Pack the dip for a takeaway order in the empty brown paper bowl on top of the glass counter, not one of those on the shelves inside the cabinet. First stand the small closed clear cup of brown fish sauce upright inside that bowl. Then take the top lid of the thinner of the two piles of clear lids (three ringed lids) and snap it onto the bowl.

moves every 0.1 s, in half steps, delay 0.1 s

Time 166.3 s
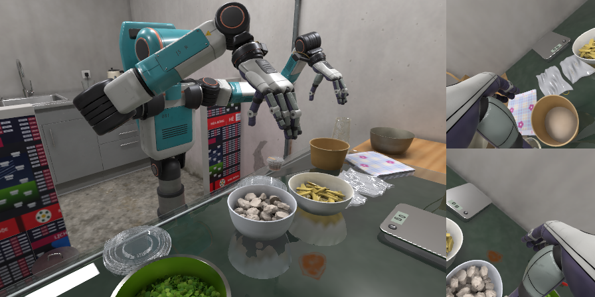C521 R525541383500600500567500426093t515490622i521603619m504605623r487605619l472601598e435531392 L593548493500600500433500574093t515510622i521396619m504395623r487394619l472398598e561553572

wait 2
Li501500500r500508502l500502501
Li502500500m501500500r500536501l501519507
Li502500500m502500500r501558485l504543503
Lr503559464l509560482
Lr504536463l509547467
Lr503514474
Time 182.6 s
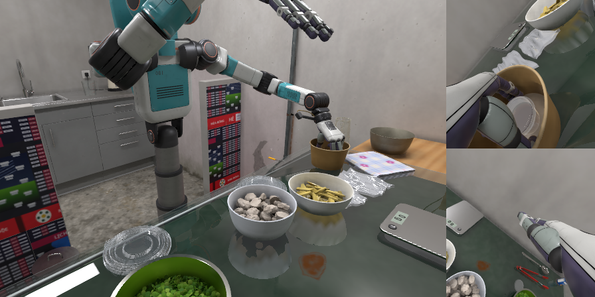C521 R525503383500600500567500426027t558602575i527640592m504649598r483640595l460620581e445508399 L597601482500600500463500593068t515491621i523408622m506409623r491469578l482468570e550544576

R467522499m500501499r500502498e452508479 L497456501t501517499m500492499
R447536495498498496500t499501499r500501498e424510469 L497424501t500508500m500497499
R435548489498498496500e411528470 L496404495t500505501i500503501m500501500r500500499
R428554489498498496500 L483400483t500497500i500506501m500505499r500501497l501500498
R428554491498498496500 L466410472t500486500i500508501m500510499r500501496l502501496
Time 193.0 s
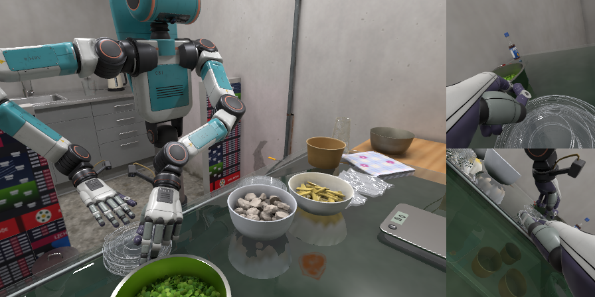C521 R423614402523595479572469438025t555604574i527640592m505648598r483642593l460620581e343513418 L458601360478591464475531592000t539424587i521396619m503426626r492469579l482468571e503555472

R500498500 L497496501
R497484501 L496484502
R497468501 L497468505500498500500
R506454499500496500500m499502498 L510452510500494500500e527484499
R515448496500492500500m499503497 L525446510499492502500e541470497
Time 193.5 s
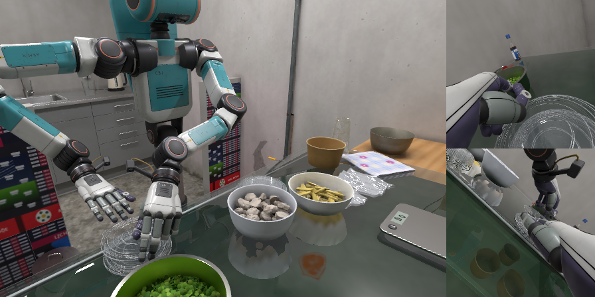C521 R423608402524595480573469439025t555604574i527640592m504648599r483642593l460620581e341509420 L459595361479591463473531591000t539424587i521396619m503426626r492469579l482468571e506553472

R530452489501488498500m499503496 L545452509500488500500e547464499
R541460487503486499500m499503496 L556460507500486500500e543474505
R542468488502486501500m499503496 L558472508500488500500e538486512
R544474489500488500500 L558478508502488501500e534492514
R545482492500488500500 L555484509502488501500e531496514
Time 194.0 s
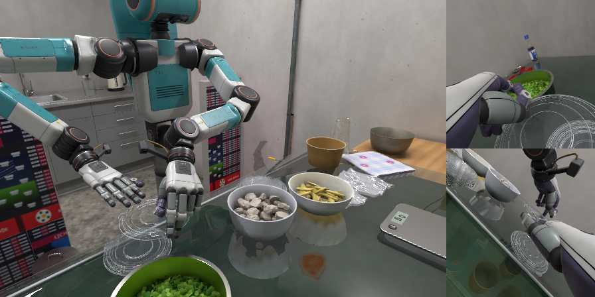C521 R433598399526595483579469448026t555604574i527640592m504650596r483642593l460620581e340505421 L473586363483590461463531588000t539424587i521396619m503426626r492469579l482468571e517547474

R543486494500490500500 L551486511500490500500e526506518
R541488494500490500500 L550488513500492500500
R540490499500490500500 L547490513500492500500
R539492500500492500500 L545492512500490500500
R540494501502494501500m499501499 L544494514500490500500
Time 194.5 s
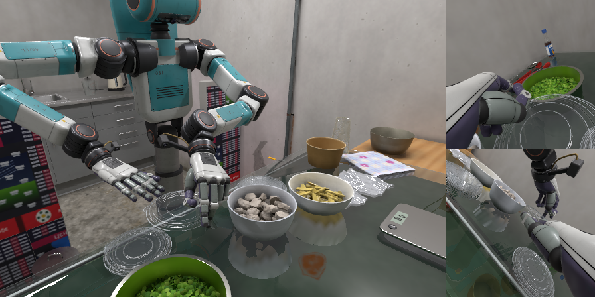C521 R444595399528595485584468455026t555604574i527640592m504651596r483642593l460620581e343510417 L487583366486590460455531584000t539424587i521396619m503425626r492469579l482468571e524547478

R538494505502494501500 L545494516500490500500
R543494505500492500500 L548496519500490500500
R549494507500492500500m499502497 L554496520500490500500e530498523
R551496514500494500500 L556496524500490500500e533496526
R557496520500494500500 L559496531500490500500e536498532
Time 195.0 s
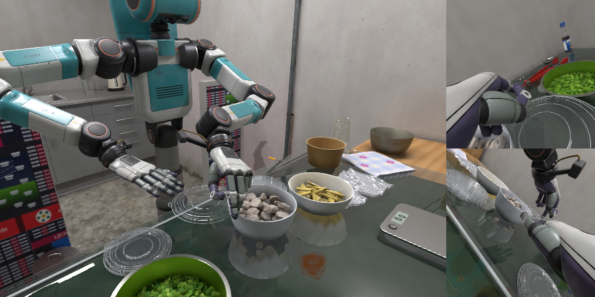C521 R456594401529595487586469461026t555604574i527640592m504651596r483642593l460620581e348518413 L501581371490590458447531579000t539424587i521396619m503425626r492469579l482468571e531547484

R561496528500494500500m500502498 L564496537500490500500
R563496532499494502500 L568498542500492500500
R563498536501494503500 L566500546500492500500
R563498539502494501500e555542473 L563500549500492500500e541498550
R562500541500496500500m499501498 L563500549500492500500e540494552
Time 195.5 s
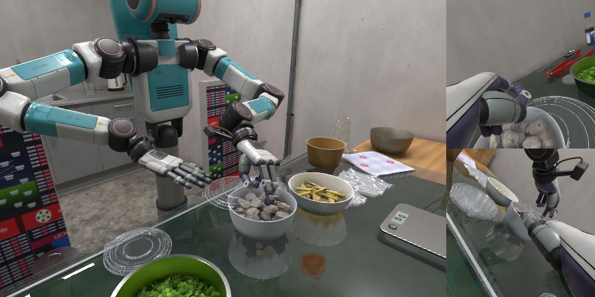C521 R473594410529595489589469466026t555604574i527640592m505651595r483642593l460620581e360530406 L520581382494590457441531574000t539424587i521396619m503425626r492469579l482468571e542548497

R561500542500496500500 L563500549500494500500
R560500544500496500500m498501498 L561500552502494501500
R560498544500496500500m498499500 L560500554502492501500
R557498544500494500500 L558500553500492500500e530492555
R557498544502494501500m499499500 L558500553500492500500
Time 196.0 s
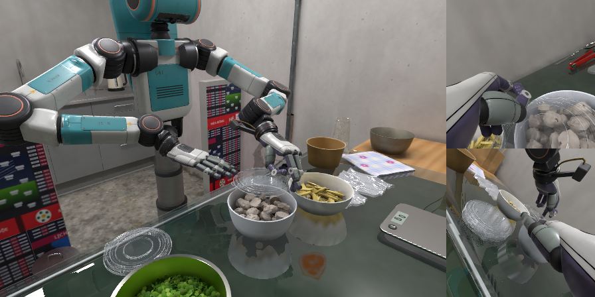C521 R489594421530595490590468470025t555604574i527640592m504649597r483642593l460620581e377542402 L537581396497590457436531570000t539424587i521396619m503425626r492469579l482468571e551547512

R557500544502496501500m499500500 L560500554500492500500
R557498544500494500500m499501499e572530494 L560500554500492500500
R555496543500494500500e571524496 L559498555500492500500
R555496543500494500500m500502499e570524500 L559496555500490500500
R556496546500492500500 L558496557500488500500
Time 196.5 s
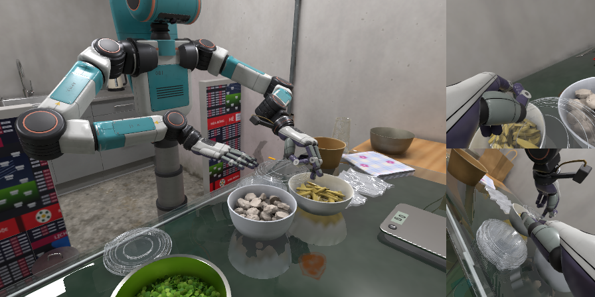C521 R504593433530595492592469475025t555604574i527640592m504648598r483642593l460620581e396550401 L553581411500590457430531564000t539424587i521396619m503426626r492469579l482468571e557545528

R556498546500492500500 L559498558502488501500
R556498546500492500500 L559498558503490499500e513480555
R556496546500492500500m499503497 L558496560501490498500e512478557
R555496548500494500500m499503496 L557496562500488500500e509480557
R553498549501494503500m499503496 L556498563500488500500e504482557
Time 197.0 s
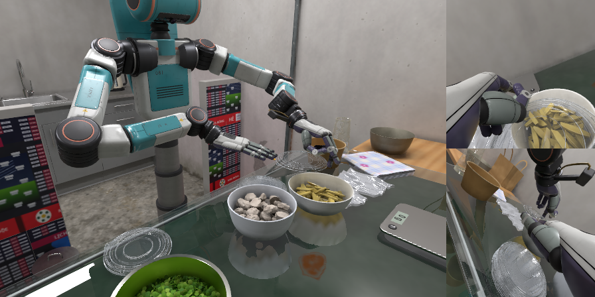C521 R519593446531595494593468482025t555604574i527640592m505649598r483642593l460620581e415556404 L570580427505590458424531557000t539424587i521396619m503425626r492469579l482468571e560540544

R552498551502492501500m499502498 L556500563500490500500e502482557
R551500553500492500500 L553500564500490500500e500482556
R550500554500494500500 L552502565500490500500e499480558
R549500556500496500500m499500499 L551500567500490500500
R548502557500496500500e565508533 L550502569500492500500
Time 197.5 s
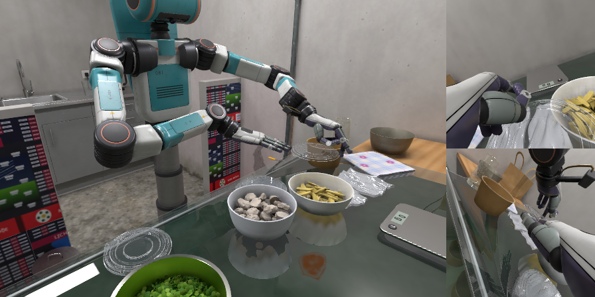C521 R533593461531595496594469488025t555604574i527640592m505649598r483642593l460620581e433560411 L585580445509590458419531549000t539424587i521396619m503425626r492469579l482468571e560535559

R547504559500494500500m499502497 L548504567500492500500
R548504560 L547504569500492500500
R546504564502496501500m499503496 L546506571502494501500
R543504564502496501500m499502498 L545506572502496501500
R540506565e555504548 L542506573500496500500
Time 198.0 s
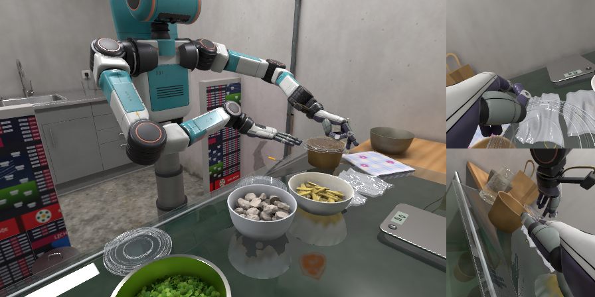C521 R546594478531595497595469492026t555604574i527640592m505650597r483642593l460620581e449563423 L598582464512591459416531544000t539424587i521396619m503425626r492469579l482468571e557529574

R539508566500498500500e552502551 L539508571500496500500
R537508559m499502497e543502550 L537508562500496500500
R531508550500498500500 L530508552
R523504538 L520506541
R515502527 L514504529
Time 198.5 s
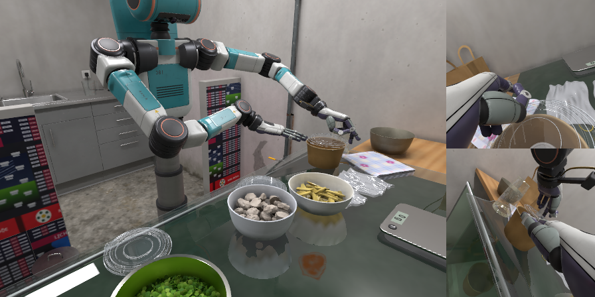C521 R555596493531595497595469493026t555604574i527640592m505650596r483642593l460620581e460563435 L607584479513590459415531542000t539424587i521396619m503425626r492469579l482468571e553523583

R508502513m499501499 L507502515
R501500506 L501500506
hold
R498500499 L497500501
hold
R497504498 L496502499
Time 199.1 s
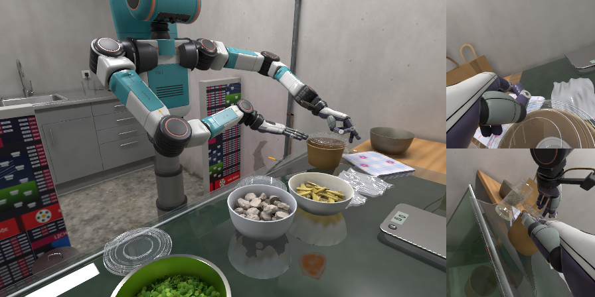C521 R556596495531595498595468494026t555604574i527640592m505650597r483642593l460620581e461564437 L608584482513590459415531542000t539424587i521396619m503425626r492469579l482468571e553522584

R491510499 L489506502
R489516502m498501498 L486510503
R492516502 L490510500
R496514499 L496508499
R499510497m499502498 L497508501
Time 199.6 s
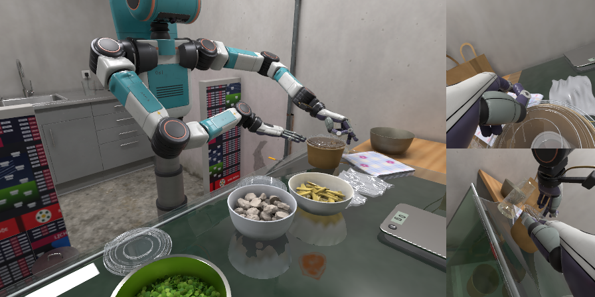C521 R554600496532595497595468494026t555604574i527640592m504649597r483642593l460620581e459566438 L607586482513590459415531542000t539424587i521396619m503425626r492469579l482468571e553523584

R499506497m500503497 L497506501
R498502499m500502498
hold
Rm499501499 L497500498
hold
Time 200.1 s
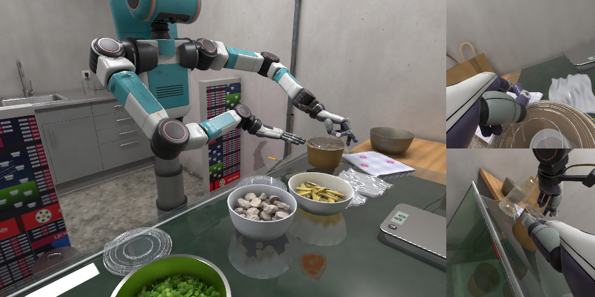C521 R554601495531595497595469493026t555604574i527640592m504650597r483642593l460620581e459566438 L607587482513590459415531542000t539424587i521396619m503425626r492469579l482468571e553523584

R498498499 L502500497
R494498501m499501499 L513500495
R484500499m499500500 L517492493
R469500496m500501498e485504483 L515476493
R452500489m501499500e472506471 L496468499
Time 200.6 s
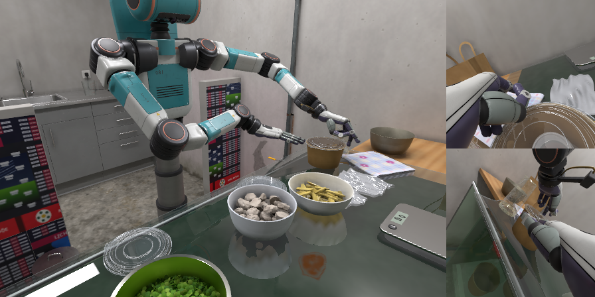C521 R552601495531595498595469493026t555604574i527640592m503650596r483642593l460620581e457567436 L609586481512591459415531542000t539424587i521396619m503430625r492469579l482468571e553523583

R430500481m501499501e455510464 L463468511
R416500478e441512459 L436476519
R413500478e438512459 L418490523
R426500480e448508466 L422504521
R447500485 L443512516
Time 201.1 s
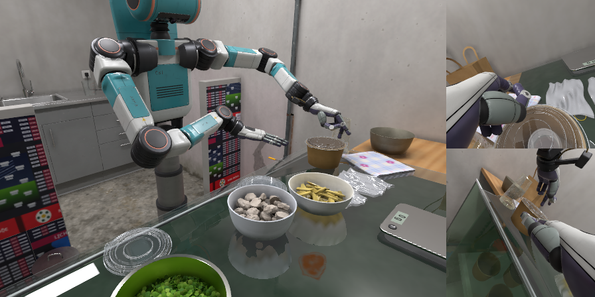C521 R532601490532595498595468493026t555604574i527640592m504650597r483642593l460620581e442570426 L595581485513590459415531542000t539424587i521396619m503431625r492469579l482468571e549517591

R467500492 L466512510
L485506504
hold
hold
hold
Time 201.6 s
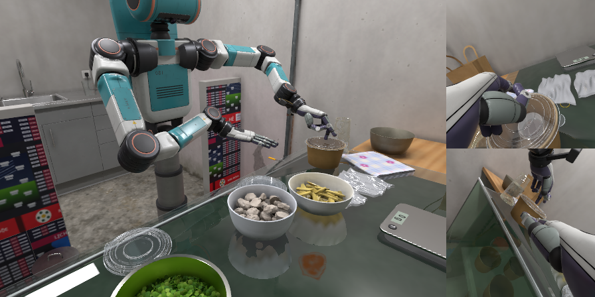C521 R526601489531595498595469493026t555604574i527640592m504650597r483642593l460620581e439570424 L589583487513590459415531542000t539424587i521396619m503431625r492469579l482468571e549516592

L498506499t504499501
L498512499
L497514501
L499514502t502500500
L499520502
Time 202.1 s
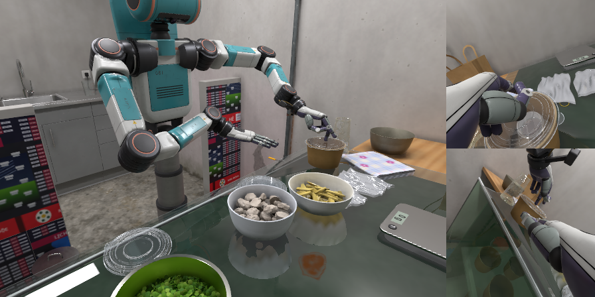C521 R526601489531595498595469493026t555604574i527640592m504650597r483642593l460620581e439570424 L589584487513590459415532542000t542423588i521396619m503431625r492469579l482468571e549517591

L500524500
R501500498 L498524499
L497524501t500500501m499500501
hold
hold
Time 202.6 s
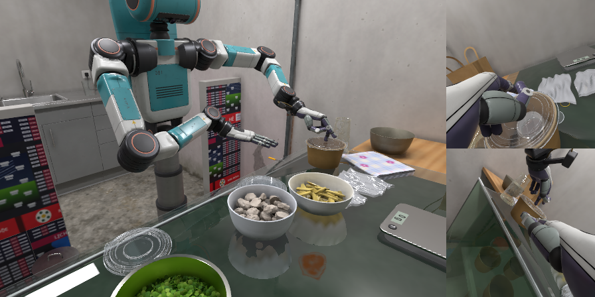C521 R526601488531595498595469493026t555604574i527640592m504650597r483642593l460620581e439570424 L589584487515590459415533542000t543424588i521396619m504430624r492469579l482468571e549517591

L500506500
L500486500t499500500
L500456500
L494424501
L478414507
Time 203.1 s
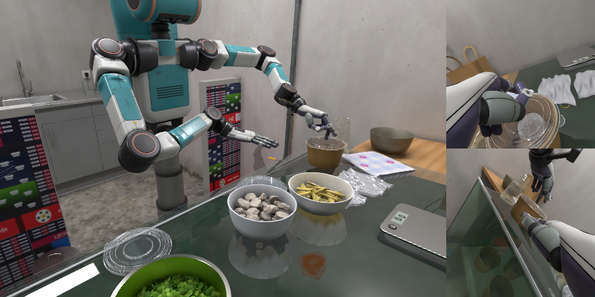C521 R527601488531595498595469493026t555604574i527640592m504650597r483642593l460620581e439570424 L589578487513590459415531542000t543424588i521396619m503431625r492469579l482468571e548513593

L463422511
L462444513
L469464510
L482484505
hold
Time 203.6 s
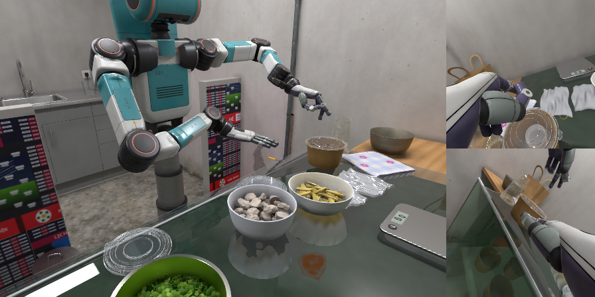C521 R526601488531595498595469493026t555604574i527640592m504650597r483642593l460620581e439570424 L581562489513590459415531542000t542424588i521396619m503431625r492469579l482468571e544506598

L498500499
hold
hold
hold
hold
hold
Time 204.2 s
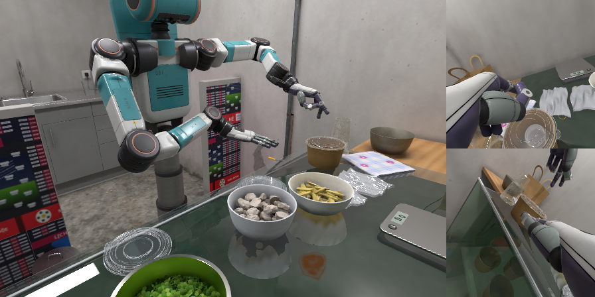C521 R526601488531595498595469493026t555604574i527640592m504650597r483642593l460620581e439570424 L581562489513591459415531542000t542424588i521396619m503431625r492469579l482468571e544506598

hold
hold
hold
hold
hold
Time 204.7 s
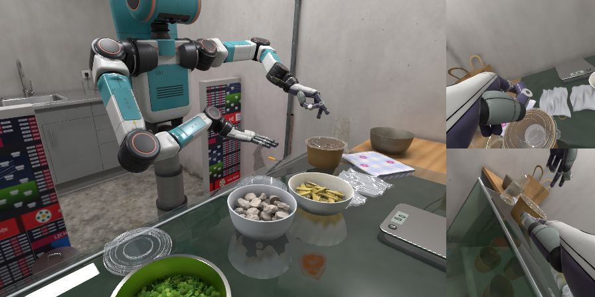C521 R527601488531595498595469493026t555604574i527640592m504650597r483642593l460620581e439570424 L581562489513591459415531542000t542424588i521396619m503431625r492469579l482468571e544506598

hold
hold
hold
hold
hold
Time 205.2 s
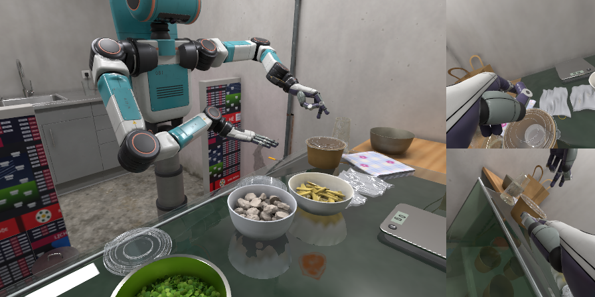C521 R526601488531595498595469493026t555604574i527640592m504650597r483642593l460620581e439570424 L581562489513591459415531542000t542424588i521396619m503431625r492469579l482468571e544506598

done
